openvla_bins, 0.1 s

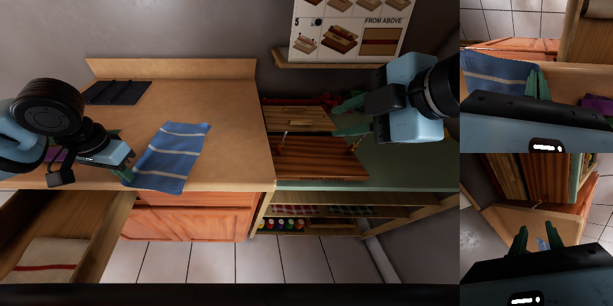R 223 -64 308, -20 6 98, -1 100 -7, 37. L -269 62 401, 4 64 77, -98 -13 16, 2. Base. Head 0 49. Camera 1256, 0 -66 -75

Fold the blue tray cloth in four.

128 128 128 128 128 128 85 129 130 126 128 126 125 1 128 128 128 128 128
